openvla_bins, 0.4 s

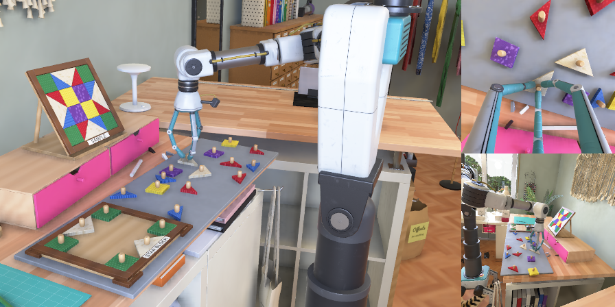R -132 4 1487, -4 93 36, -56 28 -78, 14, tips 0 -13 200, 12 6 200, -12 7 200. Base. Camera 572, 4 -93 -36

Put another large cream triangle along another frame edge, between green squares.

128 128 128 128 128 128 0 128 135 126 119 123 124 137 123 124 128 128 128
